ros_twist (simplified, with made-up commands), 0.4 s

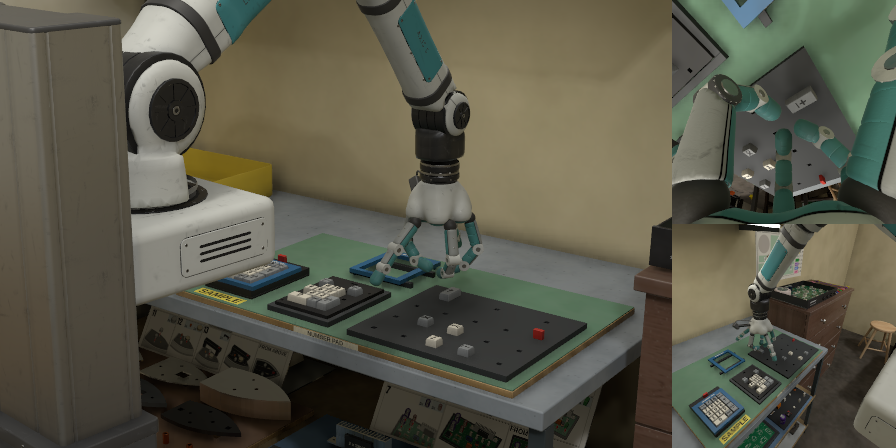R 628 26 62, 0 -1 -100, 11 -99 1, 20, tips 0 -18 133, 113 -37 129, 11 15 133, -11 14 133, -112 -36 129. Base. Camera -658 -990 640, 69 66 -29, 69 -72 0

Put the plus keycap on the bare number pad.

twist: {linear: {x: 0.038, y: -0.030, z: 0.000}, angular: {x: 0.03, y: 0.02, z: 0.00}}
gripper: {position: 0.021}
thumb: {thumb_x: 0.000, thumb_y: 0.000, thumb_z: 0.000}
index: {index_x: 0.000, index_y: 0.000, index_z: 0.000}
middle: {middle_x: 0.000, middle_y: 0.000, middle_z: 0.000}
ring: {ring_x: 0.000, ring_y: 0.000, ring_z: 0.000}
little: {little_x: 0.000, little_y: 0.000, little_z: 0.000}
cmd_vel: {linear: {x: 0.000, y: 0.000}, angular: {z: 0.000}}
